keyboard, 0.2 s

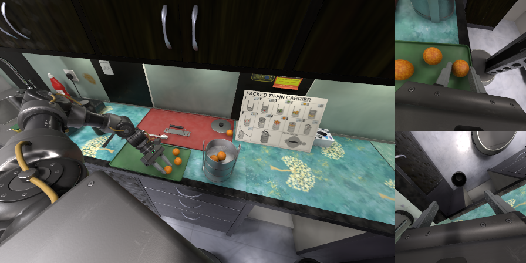R 605 330 -108, 0 100 0, -84 0 54, 110. L -152 623 384, 64 67 -37, -46 -6 -89, 39. Base. Head 33 44. Camera 657, 0 69 72, 100 0 0

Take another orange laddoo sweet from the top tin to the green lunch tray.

L> f1 x6
